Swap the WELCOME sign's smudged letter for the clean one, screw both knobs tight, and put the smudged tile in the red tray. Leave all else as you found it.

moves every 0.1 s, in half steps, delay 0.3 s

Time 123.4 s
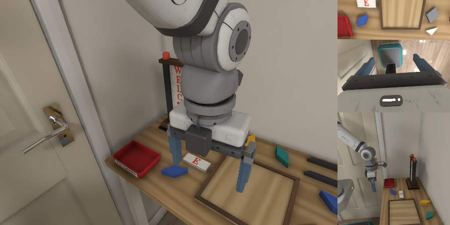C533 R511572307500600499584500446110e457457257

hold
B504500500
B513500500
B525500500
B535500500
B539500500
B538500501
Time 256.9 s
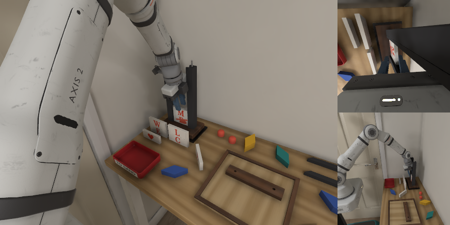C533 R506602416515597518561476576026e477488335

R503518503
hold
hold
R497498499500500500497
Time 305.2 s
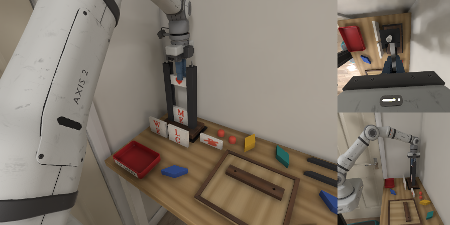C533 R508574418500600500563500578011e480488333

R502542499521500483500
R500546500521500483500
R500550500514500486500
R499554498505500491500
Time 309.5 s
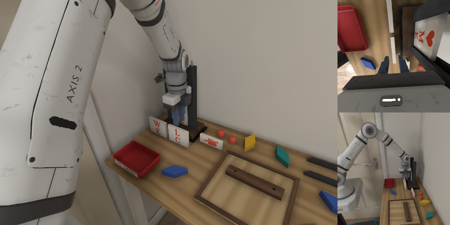C533 R502606394500600499563501578026e480484330

R501568497
R499566498
R500554500
R500538500502500499500
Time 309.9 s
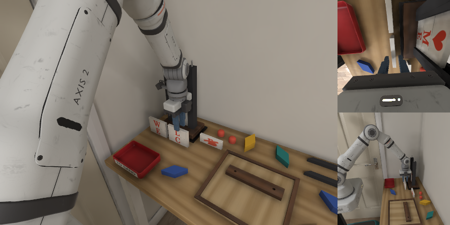C533 R502614394500600499563501578026e481489333

R500520500
hold
hold
R500498500500500500474
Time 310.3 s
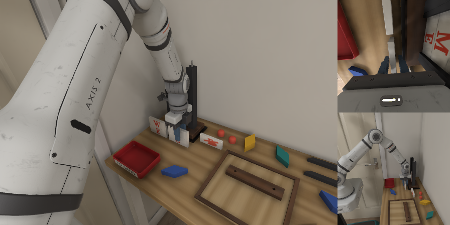C533 R502625394500600499563501578026e483495338

hold
hold
hold
hold
hold
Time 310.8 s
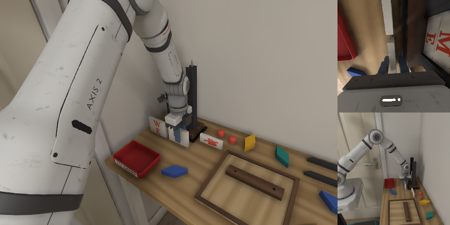C533 R502626394500600500563500578023e483495338

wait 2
R500486500
R500470500
R499440498
R499414498
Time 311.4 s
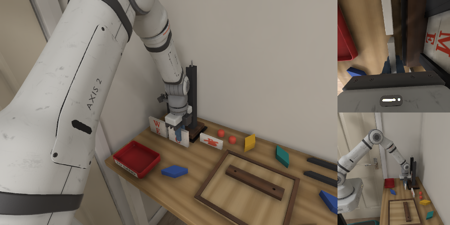C533 R502626394500600500563500578011e483495338

R498392501
R498382501
R499378503501500502500
R499378503502500504500
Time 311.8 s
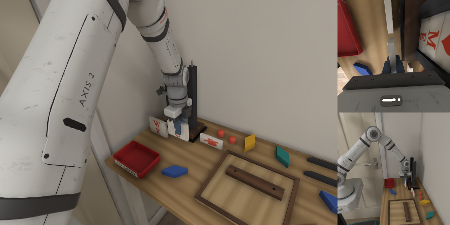C533 R502618394500600500563500578011e481489334

R498380505502500504500
R497382510502500504500
R496382517503500503500
R495384526504500505500
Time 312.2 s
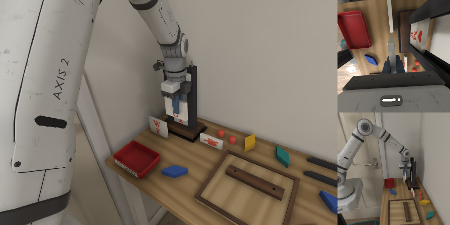C533 R502591395499600501563500578011e477478323

R495386535504500505500
R495390545
R500404554502500504500
R508426562502500504500
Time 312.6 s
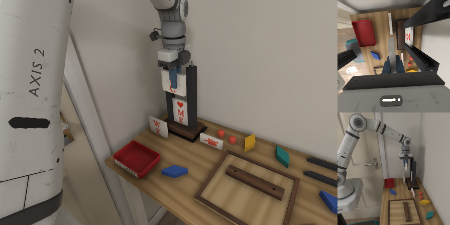C533 R501567398497600503563500578011e475472315

R523464562503500503500
R534498555
R533516543
R525516529
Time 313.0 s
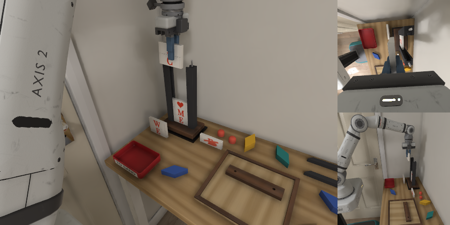C533 R501547408494600504563500578011e475474319

R512508514
R504502505
hold
hold
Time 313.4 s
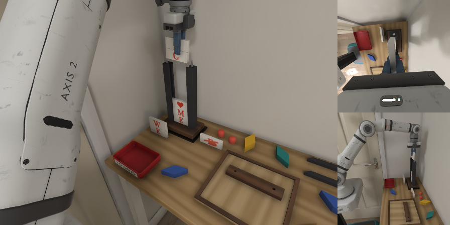C533 R507548418494600505563500578011e479482327

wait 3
R500506500
R502510499
R501514497
R501514497
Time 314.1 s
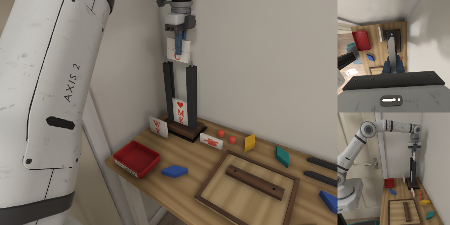C533 R508549418494600505563500578011e480483328

R503512497
R505510496
R503510497497500497500
R500510500493500494500
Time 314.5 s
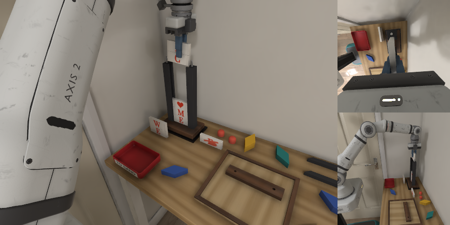C533 R508551418494600505563500578011e480483328

R498516501492500490500
R499520503492500490500
R498522501
R498528501
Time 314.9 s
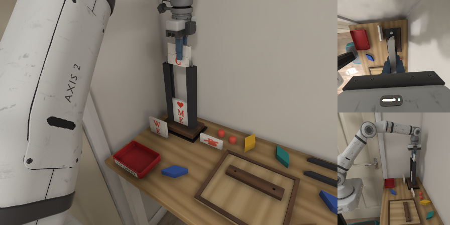C533 R508553418496600503563500578011e480484329

R499548498
R500568500
R500584500
R501588502
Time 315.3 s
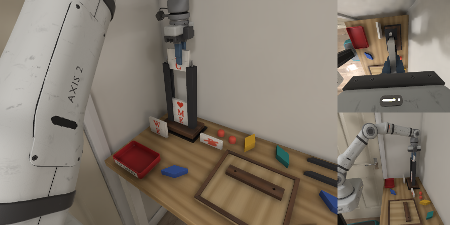C533 R508558418500600500563500578011e479485331

R498586501
R498582501
R500566500
R500546500
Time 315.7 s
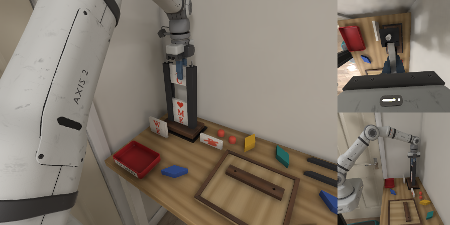C533 R508574418500600500563500578011e480488334

R500528500
R500520500
R500510500
hold
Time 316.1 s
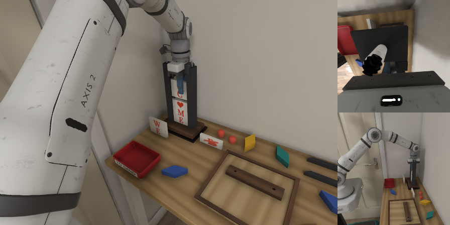C533 R508588418500600500563500578011e481493337

hold
R500502500500500500515
hold
hold
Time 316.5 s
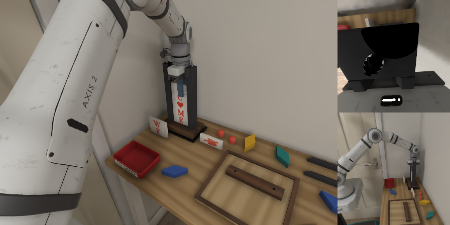C533 R508590418500600500563500578011e481493338

R500500500
R500498500
R500488500
R500474500
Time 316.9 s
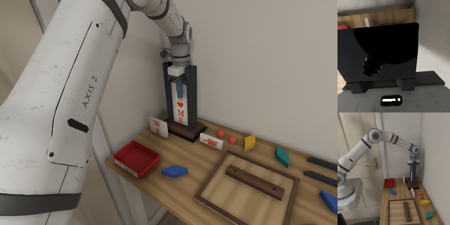C533 R508590418500600500563500578026e481494338

R500450500
R499436498
R498436496
R494450492
R479468476
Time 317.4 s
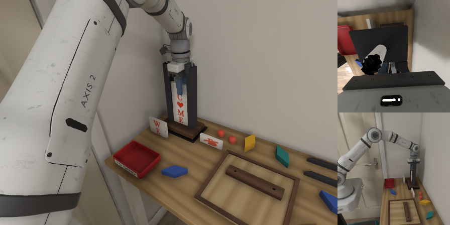C533 R508586418500600500563500578026e481492336

R461484458
R441504440
R431524437
R431548457
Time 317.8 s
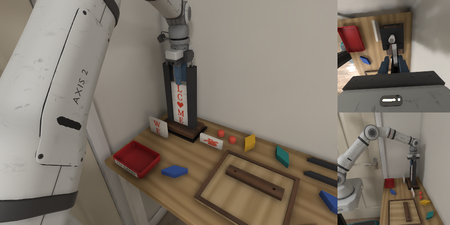C533 R506575416500600500563500578026e479487332

R434568486
R441584515
R449588529
R461586531
